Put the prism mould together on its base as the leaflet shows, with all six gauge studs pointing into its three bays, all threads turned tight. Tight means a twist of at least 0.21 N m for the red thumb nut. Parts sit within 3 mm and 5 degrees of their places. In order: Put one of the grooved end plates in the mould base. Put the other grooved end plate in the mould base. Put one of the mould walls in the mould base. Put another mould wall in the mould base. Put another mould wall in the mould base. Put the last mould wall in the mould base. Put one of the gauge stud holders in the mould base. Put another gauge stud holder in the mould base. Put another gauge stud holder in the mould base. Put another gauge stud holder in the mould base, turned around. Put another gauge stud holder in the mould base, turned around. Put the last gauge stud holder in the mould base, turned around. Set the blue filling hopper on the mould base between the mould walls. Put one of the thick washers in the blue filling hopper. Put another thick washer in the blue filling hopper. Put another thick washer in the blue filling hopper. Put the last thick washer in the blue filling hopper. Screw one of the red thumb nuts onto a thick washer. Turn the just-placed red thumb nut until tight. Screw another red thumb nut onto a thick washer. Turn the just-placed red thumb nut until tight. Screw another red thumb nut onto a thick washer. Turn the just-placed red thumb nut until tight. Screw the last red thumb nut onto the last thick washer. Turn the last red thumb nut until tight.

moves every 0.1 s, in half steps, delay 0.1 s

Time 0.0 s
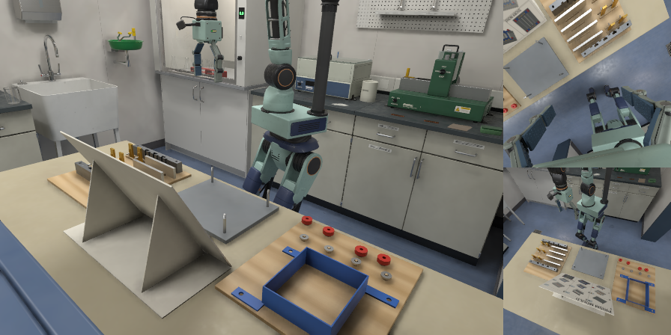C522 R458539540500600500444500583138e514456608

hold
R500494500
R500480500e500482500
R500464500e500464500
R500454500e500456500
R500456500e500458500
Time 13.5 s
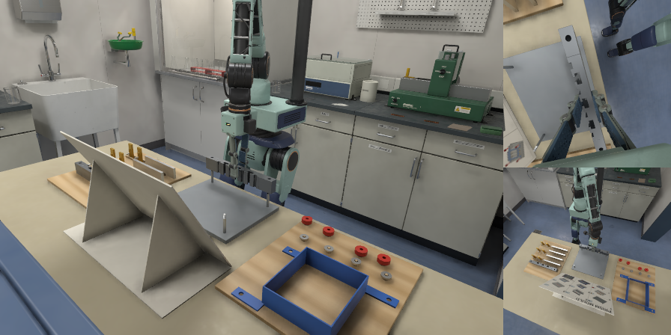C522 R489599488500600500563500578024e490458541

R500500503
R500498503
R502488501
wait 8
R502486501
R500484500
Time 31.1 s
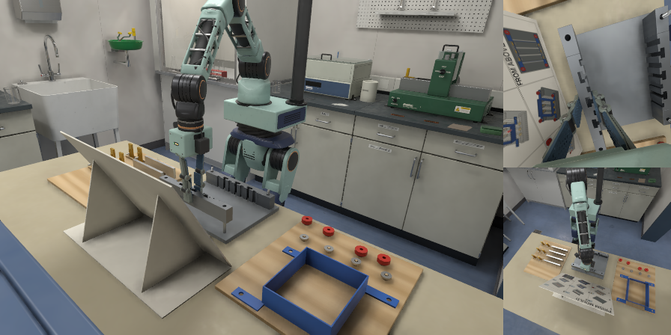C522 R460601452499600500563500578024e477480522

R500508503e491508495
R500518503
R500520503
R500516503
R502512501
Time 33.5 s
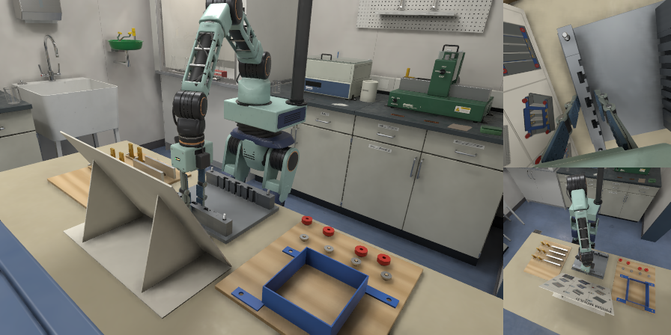C522 R460611452499600500563500578035e475486519

R498496499500500500489
R500478500
R499456502
R491428511
R478410526
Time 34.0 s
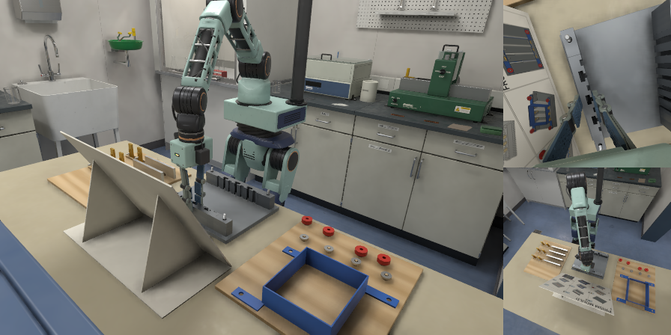C522 R459602453499600500563501578024e476480522

R454434558
R432478587
R419498599e459462557
R419500599e459468555
R420500598e465472551
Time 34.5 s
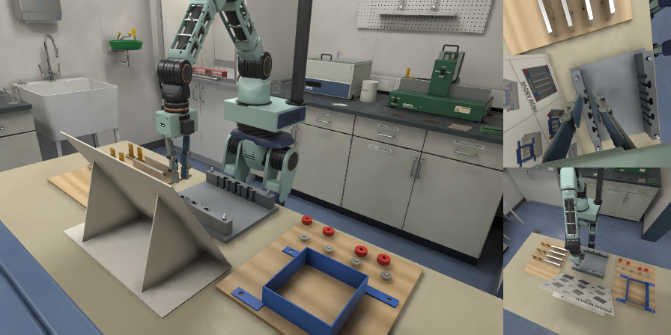C522 R441594475499600499563501578024e468467538

R420500598e465476551
R420500600
R422500599
R420500598
R425504591
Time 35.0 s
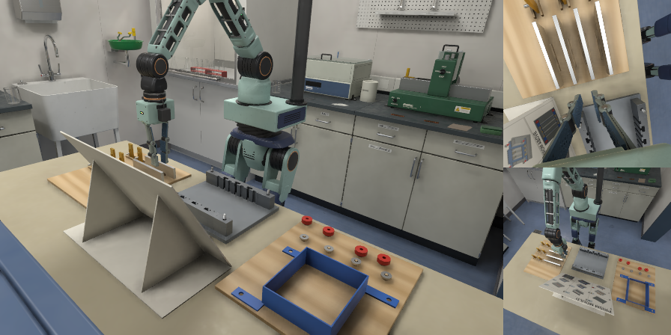C522 R419594502499600499563501578024e459462552

R438514576
R456524555
R474530533
R487528515
R496522505
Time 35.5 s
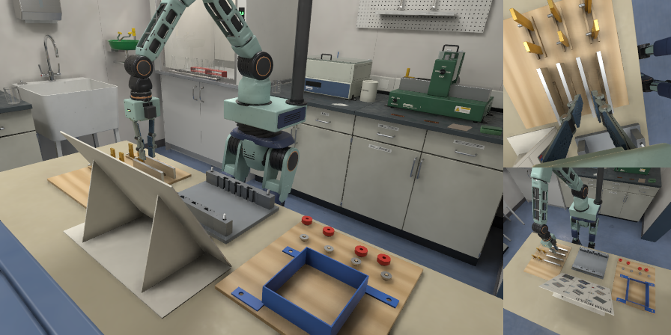C522 R408599516500600500563501578024e452464556

R499514502
R499506502
hold
R500500500
hold
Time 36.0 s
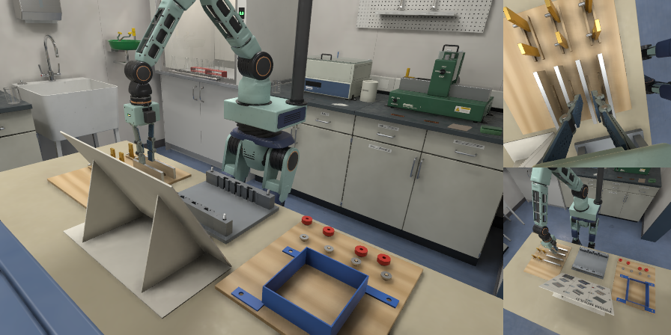C522 R408602516499600500563501578024e451465555

hold
R500514500
R500526500
R499534502
R499532502
R500528500
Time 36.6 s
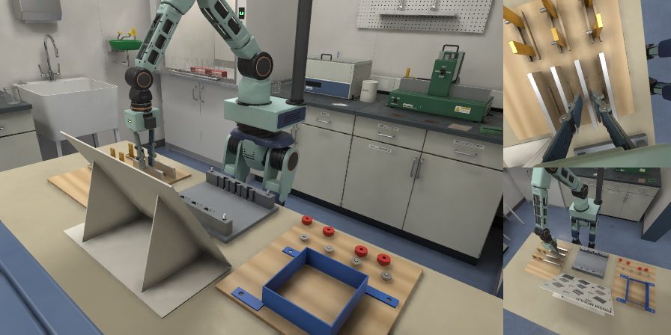C522 R408608516499600500563500578024e448469552

R501520498
R501514498
R500508500
hold
hold
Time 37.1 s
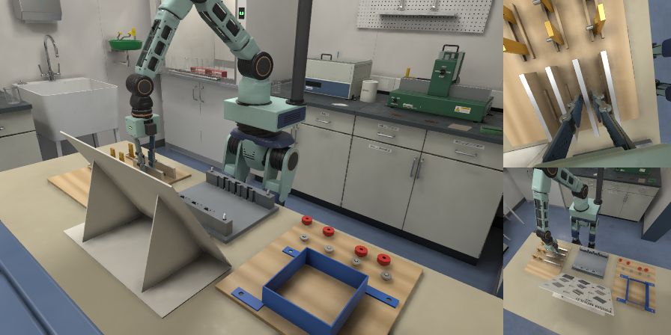C522 R408612516499600500563501578024e447471551

hold
R500500500500500500476
hold
hold
hold
hold
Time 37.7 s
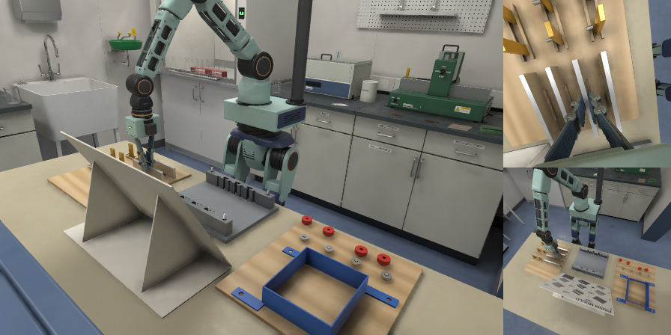C522 R408612516499600500563501578010e447471551

hold
R500488500e499494510
R500468500
R500444500
R500428500
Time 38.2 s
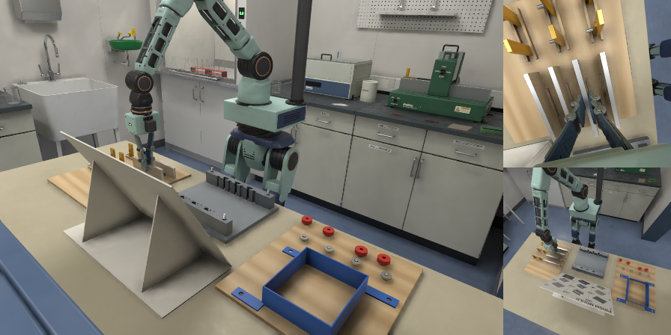C522 R408606516499600500563501578009e449467554

R508424494500496500500
R523428482500486500500
R552444463500468500500
R583472442501448498500
R603492427501436498500
